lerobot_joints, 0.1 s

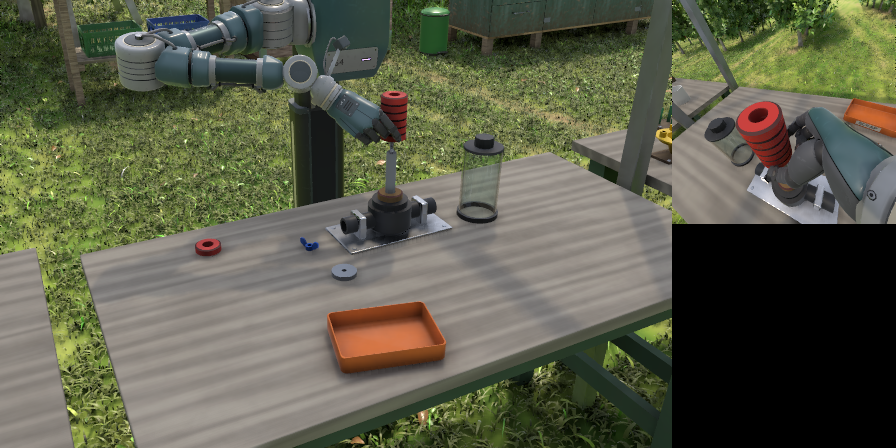R joints 80 70 -91 140 -125 33 -91, 392 -19 236, -14 70 -70, 98 20 0, 30, tips 14 15 124, 14 75 125, 6 45 63, -10 43 56, -22 42 51. Torso joints 674. Base. Camera 1605 -614 738, -82 32 -47, 37 93 -1
{"j1.pos": 79.6, "j2.pos": 69.9, "j3.pos": -91.1, "j4.pos": 140.0, "j5.pos": -124.7, "j6.pos": 33.0, "j7.pos": -91.4, "grip.pos": 31, "thumb_x.pos": 14.2, "thumb_y.pos": 14.7, "thumb_z.pos": 124.1, "index_x.pos": 14.3, "index_y.pos": 75.1, "index_z.pos": 125.1, "middle_x.pos": 6.5, "middle_y.pos": 44.6, "middle_z.pos": 63.0, "ring_x.pos": -10.1, "ring_y.pos": 43.3, "ring_z.pos": 55.6, "little_x.pos": -22.0, "little_y.pos": 42.3, "little_z.pos": 50.8, "t1.pos": 673.9, "forward.pos": 0.0, "left.pos": 0.0, "turn_left.pos": 0.0}

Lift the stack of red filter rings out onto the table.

{"j1.pos": 83.5, "j2.pos": 69.7, "j3.pos": -89.8, "j4.pos": 137.9, "j5.pos": -116.1, "j6.pos": 33.7, "j7.pos": -95.8, "grip.pos": 16, "thumb_x.pos": 16.9, "thumb_y.pos": 38.7, "thumb_z.pos": 119.2, "index_x.pos": 17.9, "index_y.pos": 51.9, "index_z.pos": 119.3, "middle_x.pos": 6.5, "middle_y.pos": 44.6, "middle_z.pos": 63.0, "ring_x.pos": -10.2, "ring_y.pos": 43.6, "ring_z.pos": 55.5, "little_x.pos": -21.4, "little_y.pos": 41.5, "little_z.pos": 51.5, "t1.pos": 673.9, "forward.pos": -0.1, "left.pos": 0.1, "turn_left.pos": 0.0}
